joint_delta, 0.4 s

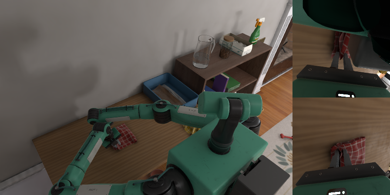R joints 78 -22 -98 27 73 -97 -129, 677 102 29, 0 -40 -92, 0 -92 40, 15. L joints 61 41 -75 100 82 -70 54, 575 115 29, 0 -41 -91, -1 -91 41, 15. Torso joints 657. Base. Camera -177 554 1158, 57 -49 -66, -62 -78 4

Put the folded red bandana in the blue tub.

R504521533542514530518500 L534502472503485454523500 B500500500
